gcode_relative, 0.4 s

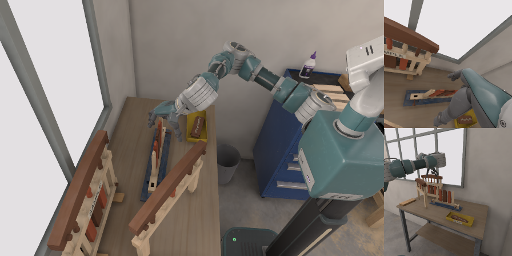R 565 -89 363, 0 0 -100, 87 -49 0, 96, tips 15 -12 123, 24 106 124, 6 106 125, -10 40 66, -21 39 59. Base. Camera 508 490 951, -4 -72 -70, -100 -3 9

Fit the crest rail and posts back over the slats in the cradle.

G91 G1 X-0.2 Y0.2 Z0.1
M100 (base) -28.6 97.2 0.0
